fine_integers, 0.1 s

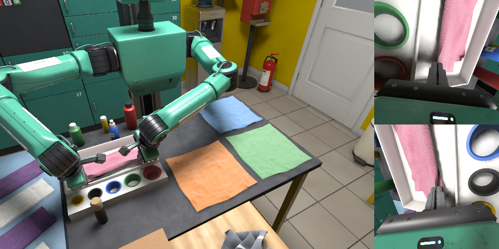R 509 -421 39, -44 12 -89, 90 4 -44, 3. L 504 -216 39, -42 -16 -89, -90 -4 43, 2. Base. Camera 1124 -344 667, -70 37 -61, 46 89 1
50889,-42075,3923,-19087,-19258,3174,265,50413,-21554,3879,19838,-18440,-2890,232,0,0,0

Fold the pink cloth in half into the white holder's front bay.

51163,-42161,4157,-19075,-19523,3029,312,50465,-21680,4190,20052,-18427,-2653,21,-1,6,1
